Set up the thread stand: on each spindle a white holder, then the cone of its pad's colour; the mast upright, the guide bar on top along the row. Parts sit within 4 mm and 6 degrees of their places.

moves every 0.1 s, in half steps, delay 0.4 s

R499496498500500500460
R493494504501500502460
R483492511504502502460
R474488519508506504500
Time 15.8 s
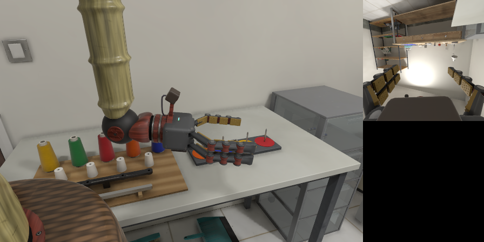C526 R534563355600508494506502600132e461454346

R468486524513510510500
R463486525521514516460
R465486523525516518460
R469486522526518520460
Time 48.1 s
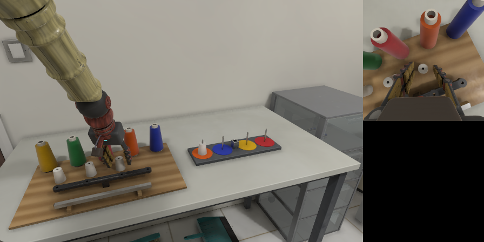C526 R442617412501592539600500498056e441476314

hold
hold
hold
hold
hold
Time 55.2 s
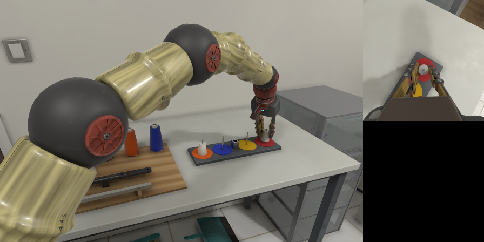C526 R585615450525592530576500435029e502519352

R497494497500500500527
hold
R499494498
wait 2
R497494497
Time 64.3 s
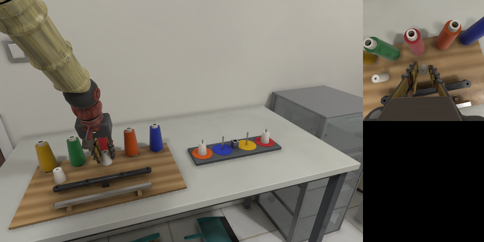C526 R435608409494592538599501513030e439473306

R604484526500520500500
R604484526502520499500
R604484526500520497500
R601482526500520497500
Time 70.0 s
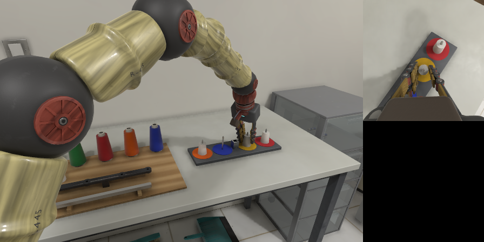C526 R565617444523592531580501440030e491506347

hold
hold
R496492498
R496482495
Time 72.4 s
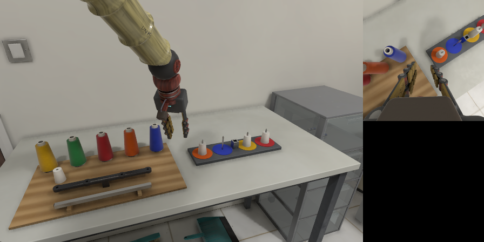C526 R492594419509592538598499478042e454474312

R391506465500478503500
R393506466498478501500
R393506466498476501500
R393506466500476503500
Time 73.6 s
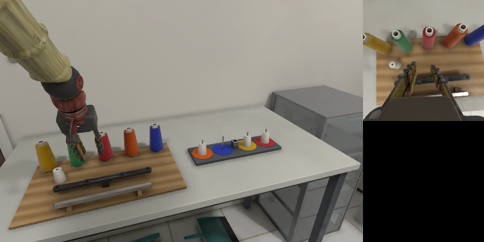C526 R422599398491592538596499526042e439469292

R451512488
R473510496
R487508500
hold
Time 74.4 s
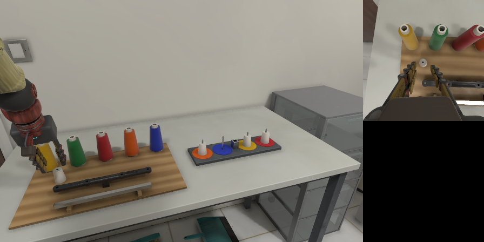C526 R396604392487592536593499536042e434470294

hold
hold
R506498501
hold
R504498499
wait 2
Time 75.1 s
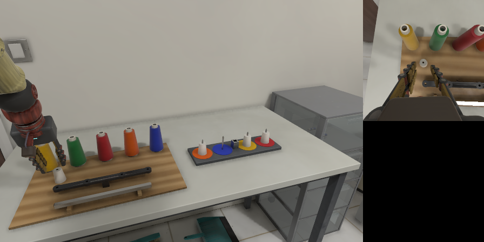C526 R396604392486592536593500536042e434470294

R500508503500500500514
R496522508
R493538516
R492546519
R495544517
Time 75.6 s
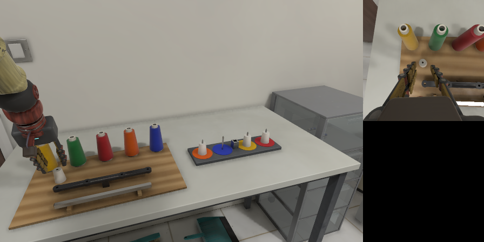C526 R397604392486592536593500536042e434470294

R497530513
R499520506
R500514503
R500506503
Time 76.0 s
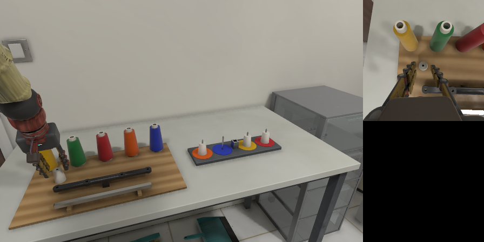C526 R395612395487593535593500536046e431473303

hold
hold
hold
R503496497500500500468
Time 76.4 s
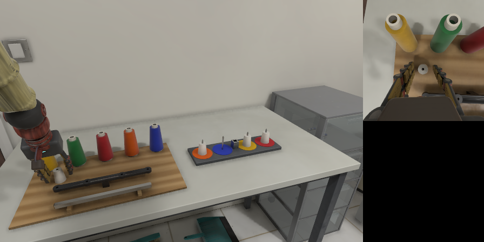C526 R394618398486592536593500536056e429475308

hold
hold
hold
hold
hold
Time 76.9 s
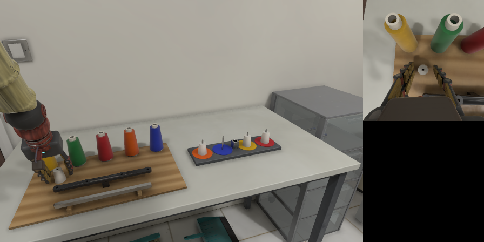C526 R394619398486592536593500536056e429476308

hold
hold
hold
R503498500501500502492
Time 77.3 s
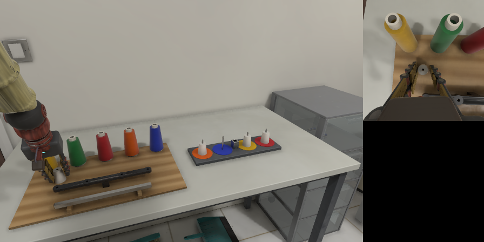C526 R394619398486592536593500536031e429475308

R503492500
R502484499500500500500
R508472501
R525464505
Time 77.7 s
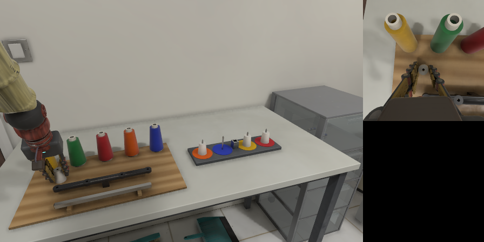C526 R394619398486592536593500536030e429475308

R550462511500504500500
R578468519500508500500
R596474525500514500500
R605482528500520500500
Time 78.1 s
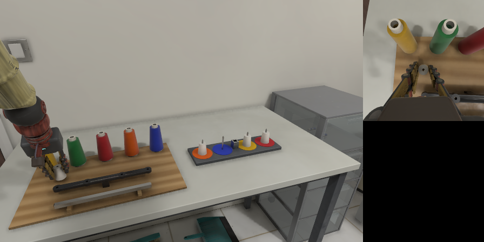C526 R395615398486592536593500536030e430474307

R608486528500522497500
R609486530500522497500
R609486530500524497500
R610488527500524497500
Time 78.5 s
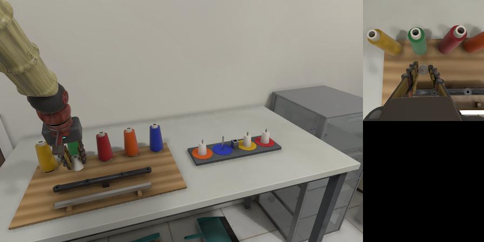C526 R412609403488592537596501529030e435472303

R610486527500524497500
R610486527502524499500
R610486527502524499500
R608486528500524497500
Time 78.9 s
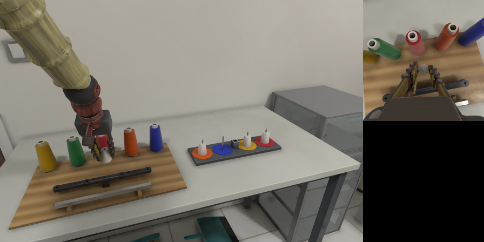C526 R435606409494592538599501513030e439472304

R608486528500524497500
R608486528499524498500
R608486528500524497500
R608486528500524497500
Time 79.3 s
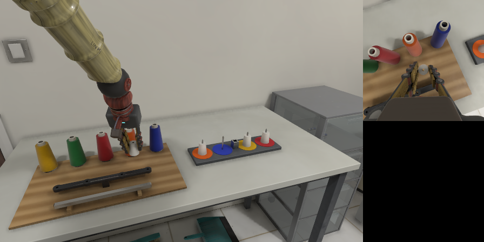C526 R459604415501592539600501496030e444473308

R607486526500524497500
R607484526500524497500
R605484528500524497500
R605486528502524499500
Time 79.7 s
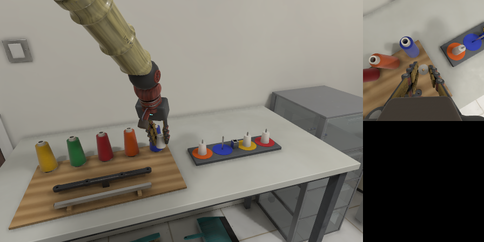C526 R482601422508592538598501479030e451474314

R605486528502524499500
R607486526500522497500
R601484526500518497500
R591486523500514497500
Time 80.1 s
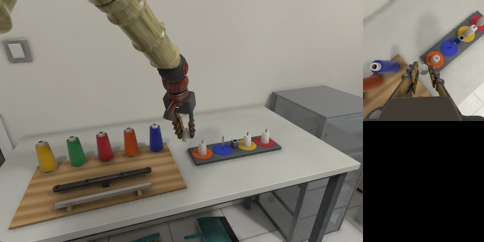C526 R505598428514593535593500462030e458477321

R573490520
R554494513502504499500
R535498508
R518500503
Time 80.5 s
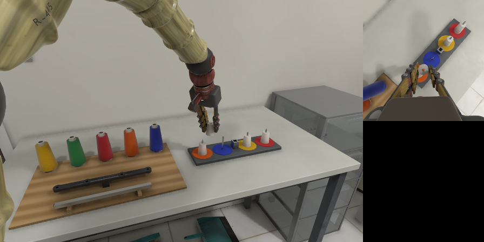C526 R528596434519593533586500449030e468482329

R506502501
hold
R499498498
hold
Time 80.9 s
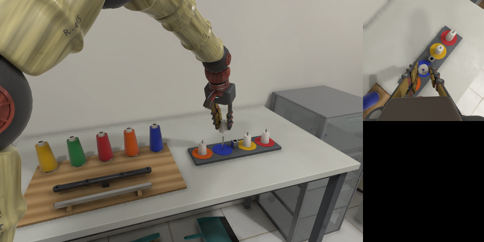C526 R539596437520592532585500447030e474486333

hold
hold
hold
hold
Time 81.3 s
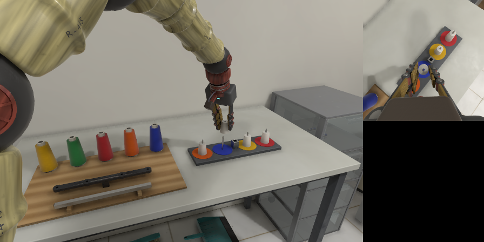C526 R539597437521592532585500447030e474487334

R496496495
R495496497
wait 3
R497506497
R495516497
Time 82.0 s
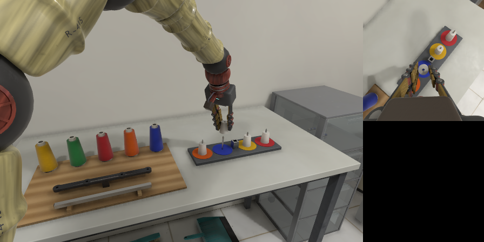C526 R539597437521592532585500447030e474486334

R496522498
R497522500
R499524498
R497530497
R499540496
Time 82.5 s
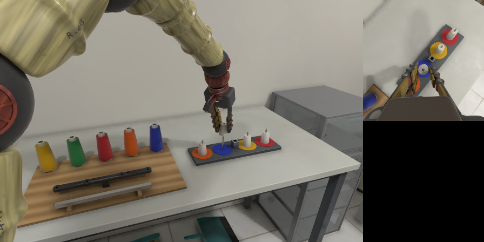C526 R538600437520592532585500447030e474487334

R499548496
R499540498
R499528498
R499518498
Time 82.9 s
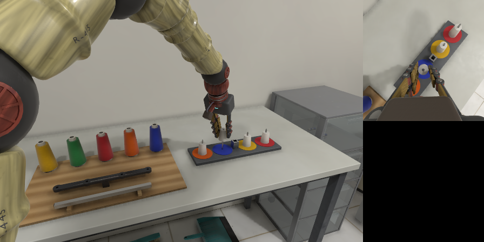C526 R538606437521592532585500447030e476489336

R499512496
R500504497
hold
hold
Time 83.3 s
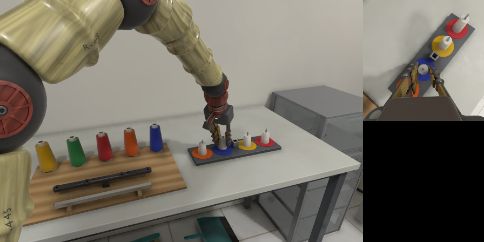C526 R538615437520592532585500447029e477493339

R499496498500500500540
R499496498500500500540
R499494498502500499540
R497494497502500499540
R497494497500500500540
R499492498
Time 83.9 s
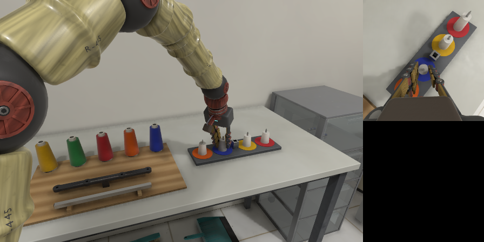C526 R538617437520592532585500447029e478494340

R497486497
R495472494
R486450489
R473432483
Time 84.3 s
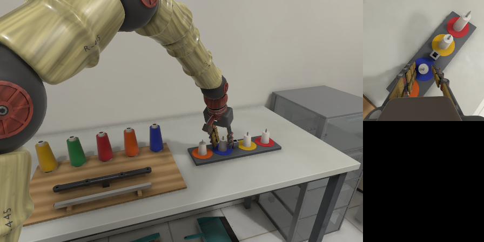C526 R538616437521592533585500447051e478494339

R452424480500496500500
R434426479500492500500
R418438479500486500500
R408450482500482500500
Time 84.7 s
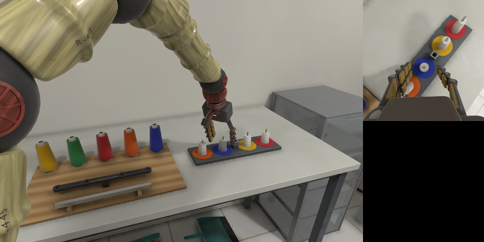C526 R536609436521592533585500447072e476491337

R402462482500480500500
R400468481498480501500
R395476482500480503500
R394480484500480503500
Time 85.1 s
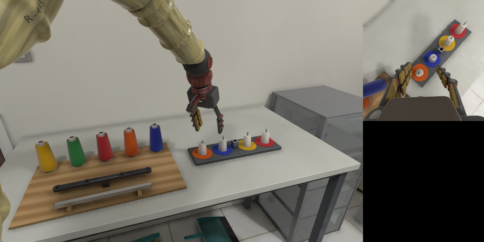C526 R521595431519592535589499454072e466481327

R394484484501478502500
R395486485500478500500
R395490485500480500500
R393492486500480503500
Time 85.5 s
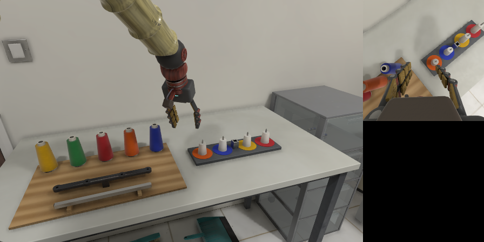C526 R499589428514592537594500467072e457475318

R392494485500478503500
R392494485500478503500
R392494485501478502500
R394494484501478502500
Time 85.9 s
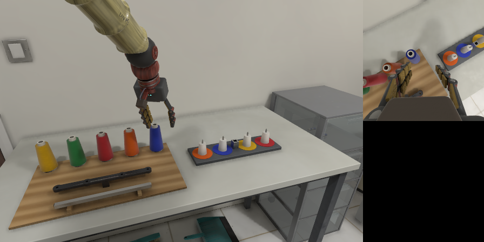C526 R477587425508592539598499481072e449471310

R395492485500480503500
R396494487500480503500
R406496489500484503500
R419498489498490501500
